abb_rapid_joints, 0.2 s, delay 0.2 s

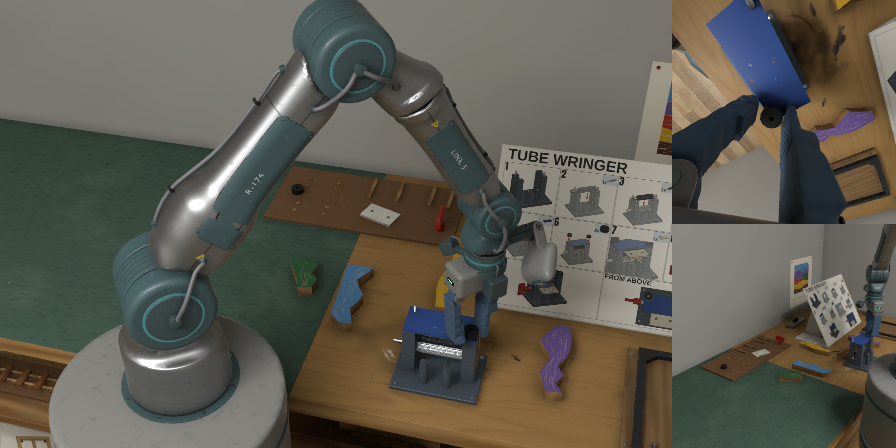R joints 39 35 115 0 30 83, 412 -307 124, -1 0 -100, 85 -53 -1, 33. Torso joints 265. Base. Camera -662 -732 1238, 66 43 -62, 52 -85 -3
MoveAbsJ [38.8,35.4,114.7,0.1,30.2,83.2], vmax, fine, tool0;
g_MoveTo 32.6;
Set_torso [264.8];
Set_base [0.0,0.0,0.0];

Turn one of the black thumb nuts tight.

MoveAbsJ [37.6,34.6,116.3,0.3,29.2,29.8], vmax, fine, tool0;
